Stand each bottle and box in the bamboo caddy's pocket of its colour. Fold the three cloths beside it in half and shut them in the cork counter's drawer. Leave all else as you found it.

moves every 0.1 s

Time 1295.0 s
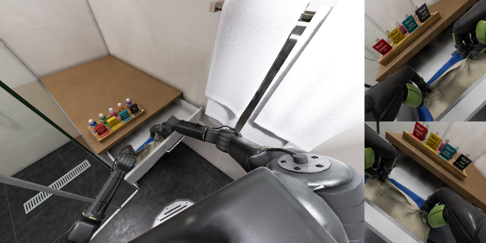C550 R455672361488599491417495556000t516540623i521555625m504555625r487550622l472552609e545607316 L428672332504599510560505420000t513459621i521455624m504446624r488453621l473451610e417623233 E475550

R492509505 L492509505
R492508505501500501500 L491507505501500501500
R493504505 L492504505
R495501503501500501500 L494502503
R497500501
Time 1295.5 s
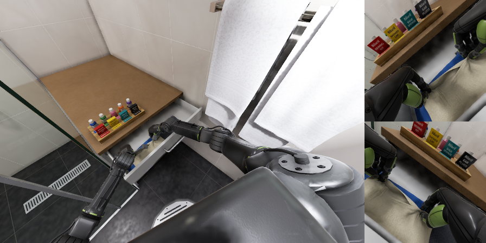C550 R451675364487599492417493556000t516540623i521555625m504555625r487550622l472552609e539606316 L424675334503599510560506420000t513459621i521455624m504446624r488453621l473451610e417622235 E475550

hold
hold
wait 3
R501498499
hold
hold
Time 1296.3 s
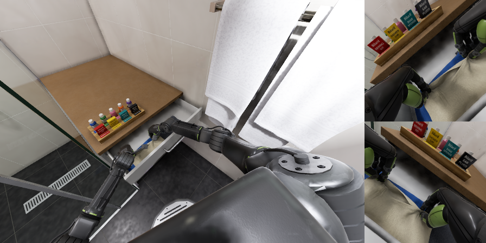C550 R451675364487599492417493556000t516540623i521555625m504555625r487550622l472552609e539606315 L424675334503599510560506420000t513459621i521455624m504446624r488453621l473451610e417622235 E475550

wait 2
R499499500 L499499501
R498500501 L498499502
R496500503 L497500503501500501500
R495500503 L496500503
R496499502 L496500502
